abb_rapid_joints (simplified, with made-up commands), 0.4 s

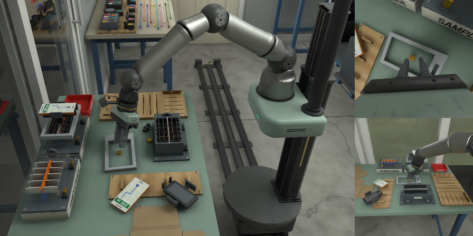R joints -14 52 17 69 -5 40 -7, 692 317 889, 24 28 -93, 54 -83 -12, 26. Torso joints 487. Base. Camera 571 1276 1674, -7 -81 -58, -100 8 1
MoveAbsJ [-13.9,52.3,16.5,69.1,-4.6,40.3,-6.8], v10, fine, tool0;
g_MoveTo 26.4;
Set_torso [487.1];
Set_base [0.0,0.0,0.0];

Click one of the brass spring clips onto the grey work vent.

MoveAbsJ [4.5,58.7,39.7,69.2,-5.7,41.8,-45.5], v300, fine, tool0;
